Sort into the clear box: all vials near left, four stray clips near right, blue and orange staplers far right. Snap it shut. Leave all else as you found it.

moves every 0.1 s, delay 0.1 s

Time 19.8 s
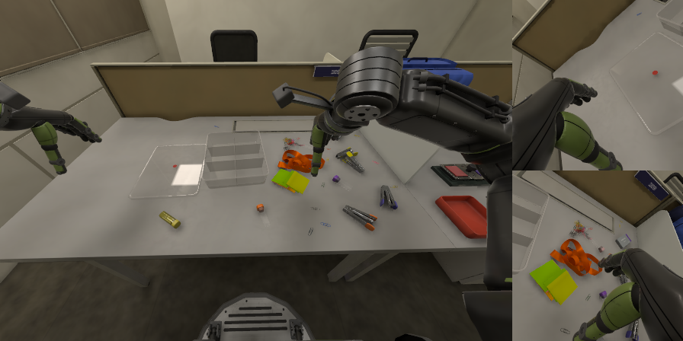C546 R533570333500600500520500598096t515488623i521606624m504606625r487607622l472604602e602544302 L389568327501600500506500400096t515512623i521394624m504394625r487393622l472396602e372571251 E497545

hold
hold
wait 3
Rm500497500
Ri498500500m500480498r500487501l500497502
Ri496500500m500453483r500460494l502476507
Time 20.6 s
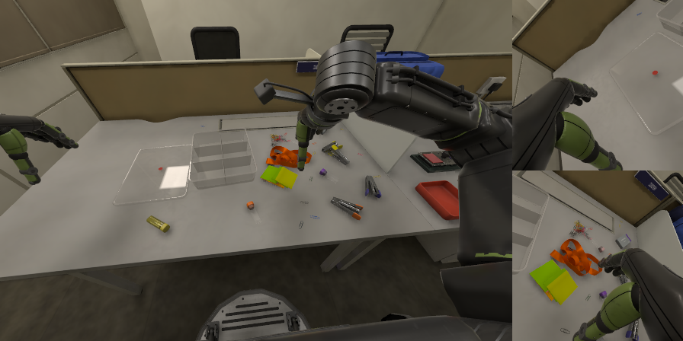C546 R528570334500600500515500599096t515488623i521606624m504604625r487606622l472604602e598544307 L384568322501600500511500401096t515512623i521394624m504394625r487393622l472396602e371570244 E494546

Ri495500500m502444459r502439468l506444494
Rm502461454r503449451l507439465
Ri498500500m502485467r502476453l504462454
Rr501496474l501491465
Rl500500488
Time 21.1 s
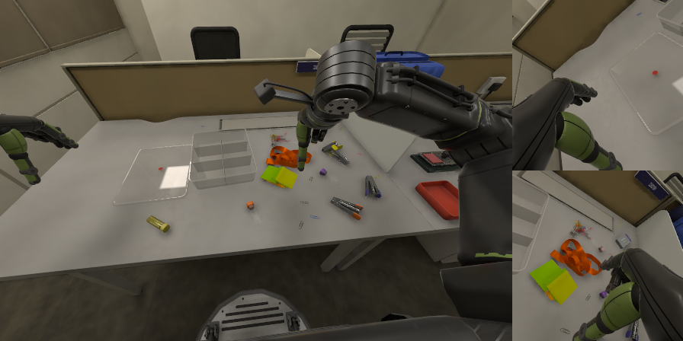C546 R528570334500600500515500599071t515488623i516605624m506544576r490540571l478537569e598544307 L384568322501600500511500401096t515512623i521394624m504394625r487393622l472396602e371570244 E494546

R502499499t500502501i500498501l501501495
R509504501500503500500t500512501i500489501e507495494
R520510504500507500500e517491486
R531516507500513500500t500513501i500486501e523490481
R540521509500519500500i500487500e523490479
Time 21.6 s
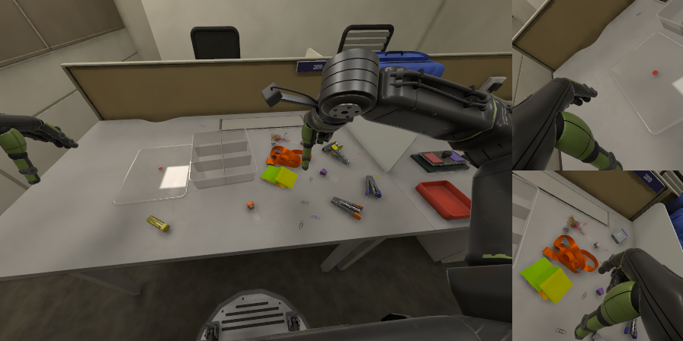C546 R536574336500600500525500597052t515501626i516593625m506544574r490540566l479539560e604540302 L384568322501600500511500401096t515512623i521394624m504394625r487393622l472396602e371570245 E494546

R545525511500524500500t500506499i500487500e521493480
R547527512500527500500t500509500i500489500e518503484
R544527511501526500500t500510500i500495500e514512489
R539527509501522500500t500509500i500495500e512515491
R530523507500516500500t500508500i500496500e509512493
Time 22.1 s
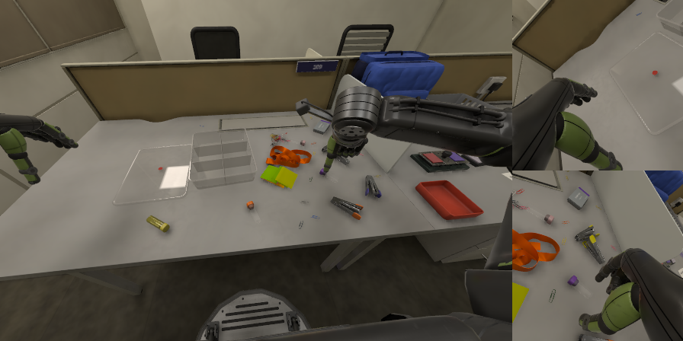C546 R557587342500600500562500578034t515512625i516578626m506544574r490540566l479539560e612541295 L384568322501600500511500401096t515512623i521394624m504394625r487393622l472396602e371570245 E494546

R522518505500510500500t500503499i500493499r500500499l500500499
R513510503500505500500t500499500i500499500r500499500
Rt500506499i500494499r500500499
R501500499t501522495i502480495m500500497r500500498l500501498
R500499499t500501500i499500500m500499500r500501500l500500501
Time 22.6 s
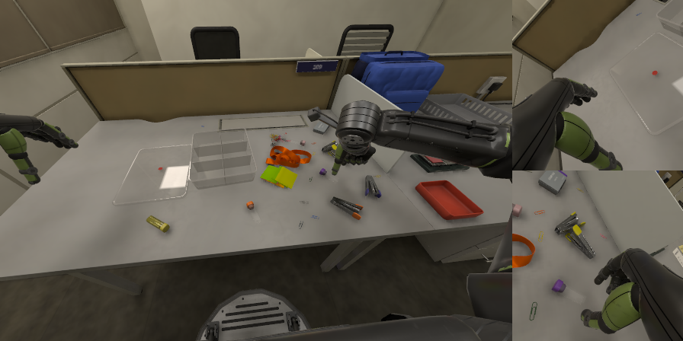C546 R565594344500600500572501569016t515524624i516566624m506544574r490540565l479539559e616546292 L384568322501600500511500401096t515512623i521394624m504394625r487393622l472396602e371570245 E494546

Rt500496501i499507502m500500501r500500501l500500501
R499505503i498513503
R496512508500501499500
R495519510
R495522510501501500500
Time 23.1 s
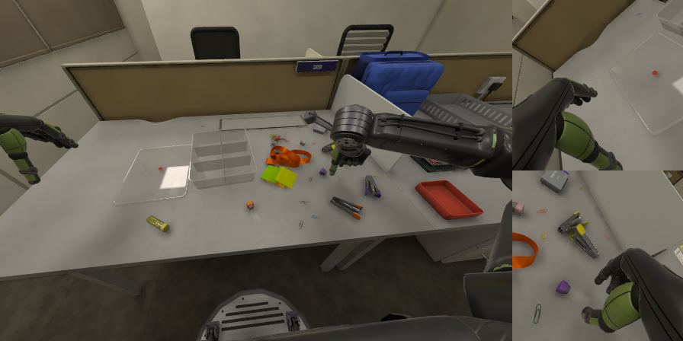C546 R563598346501600499573500569024t515520625i515574626m506544575r490540566l478539560e614547294 L384568322501600500511500401096t515512623i521394624m504394625r487393622l472396602e371570245 E494546

R497520506
R499516502
R501510500
R501503499
hold
